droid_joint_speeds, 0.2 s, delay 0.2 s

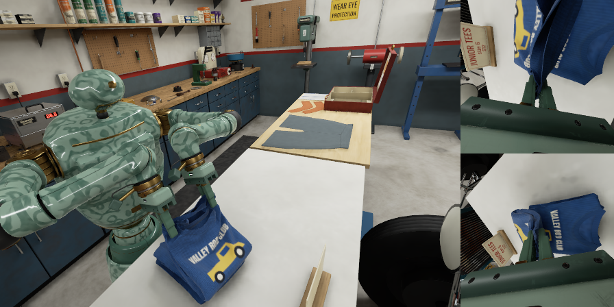R joints 105 25 -81 106 -146 116 129, 545 -72 189, 39 1 -92, -92 0 -39, 7. L joints 104 26 -81 106 111 -116 27, 545 74 189, 39 0 -92, -92 -1 -39, 8. Torso joints 238. Base. Camera 986 -279 631, -62 64 -45, 74 66 -8

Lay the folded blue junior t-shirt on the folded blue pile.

[0.03, 0.06, -0.20, 0.26, -0.03, -0.14, 0.33, 0.94, -0.06, 0.03, -0.09, 0.25, -0.16, 0.01, 0.22, 0.93, -0.001, 0.000, 0.000, 0.00]
